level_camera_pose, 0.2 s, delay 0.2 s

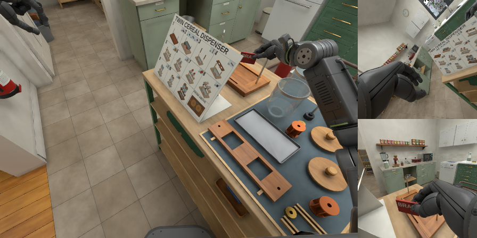R 285 337 558, -61 70 38, 41 -14 90, 0, tips 13 34 104, 20 45 105, 5 44 105, -9 36 47, -18 35 43. L -348 178 432, 10 93 36, -47 36 -81, 16, tips 13 -25 105, 20 -53 105, 5 -54 106, -8 -34 55, -18 -33 50. Base. Head -2 52. Camera 561, 0 79 61, 100 0 0
R571584390439570538541486590000t500500500i500500500m500500500r500500500l500500500 L413545358510593536453536419016t500500500i500500500m500500500r500500500l500500500 B500500500 E500500

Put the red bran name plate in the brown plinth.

R575602402453569555570491571000t506537476i495478488m498482488l501499501 L413545358510593536453536419017
